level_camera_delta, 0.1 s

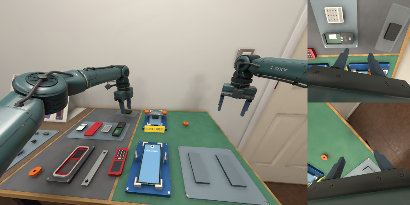R 362 239 422, 1 100 -1, 82 -1 -57, 78. L -158 284 519, 0 100 0, 32 0 95, 52. Base. Camera 1208, 0 42 91, 100 0 0

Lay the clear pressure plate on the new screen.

R499501502500500500500 L500502502500500500500 B543515500
